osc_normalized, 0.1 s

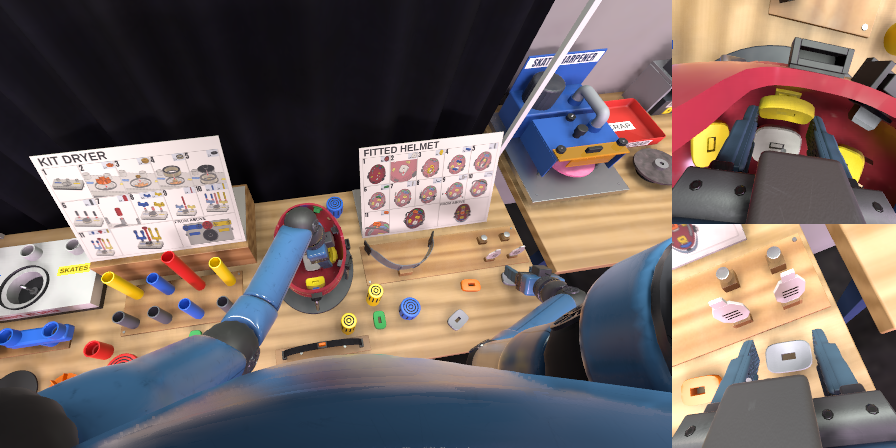R 355 -583 63, 63 -12 -77, -19 -98 0, 59. L 480 -32 77, 3 -22 -97, -100 -4 -2, 53. Base. Head -8 61. Camera 95 -9 965, 48 -7 -88, -14 -99 0

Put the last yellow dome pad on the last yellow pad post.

[0.000, 0.000, 0.000, 0.000, 0.000, 0.000, -0.25, 0.002, -0.004, 0.000, 0.000, 0.000, 0.000, 0.08, 0.000, 0.000, 0.000, 0.000, 0.000]
